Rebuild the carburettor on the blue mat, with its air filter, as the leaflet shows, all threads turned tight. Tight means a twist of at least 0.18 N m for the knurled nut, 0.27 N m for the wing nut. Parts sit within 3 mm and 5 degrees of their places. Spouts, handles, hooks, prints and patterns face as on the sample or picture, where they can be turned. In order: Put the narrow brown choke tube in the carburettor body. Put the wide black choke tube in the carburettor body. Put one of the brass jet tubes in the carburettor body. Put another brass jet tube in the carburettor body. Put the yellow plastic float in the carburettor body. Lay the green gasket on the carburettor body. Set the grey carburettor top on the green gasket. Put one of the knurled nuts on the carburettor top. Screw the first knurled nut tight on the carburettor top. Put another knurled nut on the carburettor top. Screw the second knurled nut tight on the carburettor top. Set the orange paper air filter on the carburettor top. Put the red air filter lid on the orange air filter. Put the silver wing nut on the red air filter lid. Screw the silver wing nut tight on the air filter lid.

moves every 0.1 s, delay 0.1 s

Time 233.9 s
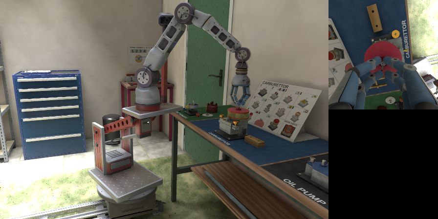C514 R602572575500600500407500464006t519488646i518510646m482511646r482490646e529458606

R500501500500439500500
R500500500500439500500
R500500500500439500500
R500500500500439500500
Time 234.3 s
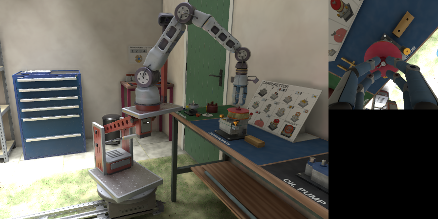C514 R602572575501600500468500405010t519487646i518513646m482513647r482487646e529458606

R500500500500439500500
R500500499500439500500t499501500i500499500m500498499r500501500
R500500499500439500500t499504500i500496500m500494499r500505500
R500500500500439500500m500495500
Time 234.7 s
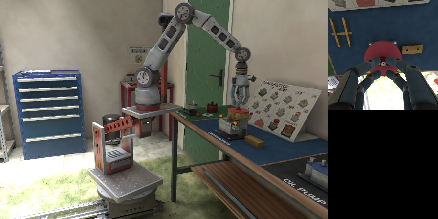C514 R602572575501600500553499415008t518488646i518512646m482511646r482488647e529458606

R500500500500439500500t500504500i500495500m500496500r500505500
R500500500500439500500t500504500i500495500m500496500r500505500
R500500500500439500500t500504500i500495500m500496500r500504500
R500500500500439500500t500500501i500499500m500499500r500501500
